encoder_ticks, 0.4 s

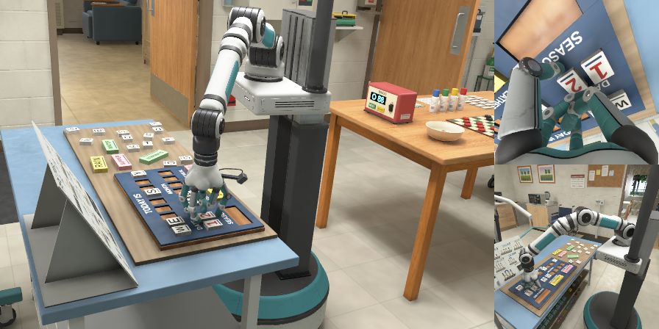R joints -57 64 62 0 54 49, 432 578 45, 0 0 -100, 99 14 0, 48, tips 0 -44 147, -20 7 93, 15 21 147, -16 20 147, 13 4 122. Torso joints 698. Base. Camera 769 1759 684, -33 -87 -37, -94 33 7
1397,2775,2756,2047,2658,2606,48,0,-44,147,-20,7,93,15,21,147,-16,20,147,13,4,122,698,0,0,2048

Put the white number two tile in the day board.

1398,2761,2767,2047,2662,2611,50,0,-48,147,-20,7,93,14,20,147,-15,20,147,14,5,121,698,0,0,2048
